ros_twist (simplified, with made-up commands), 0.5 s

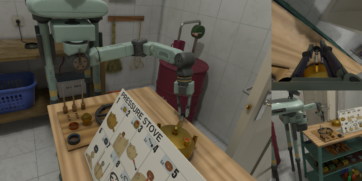R 687 382 49, 26 0 -96, 76 61 21, 20. Base. Camera 1225 -196 563, -76 43 -49, 46 89 7

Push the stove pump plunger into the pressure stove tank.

twist: {linear: {x: 0.014, y: -0.017, z: -0.001}, angular: {x: 0.00, y: 0.00, z: 0.00}}
gripper: {position: 0.000}
cmd_vel: {linear: {x: 0.000, y: 0.000}, angular: {z: 0.000}}
